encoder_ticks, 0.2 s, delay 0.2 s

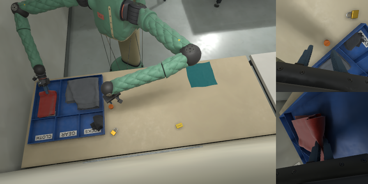R joints 81 58 -110 102 -130 20 -54, 844 -295 36, 60 41 -68, -57 -38 -73, 10. L joints 116 62 -123 116 -84 76 -66, 683 354 242, 0 0 -100, 90 -44 0, 50. Torso joints 718. Base. Camera 900 683 1237, -32 -19 -93, -45 89 -2
2972,2710,797,3207,574,2276,1429,10,3362,2751,653,3371,1094,2910,1298,50,718,0,0,2048

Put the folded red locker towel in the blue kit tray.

2973,2710,796,3207,576,2276,1428,34,3362,2751,653,3371,1094,2911,1298,50,718,0,0,2048
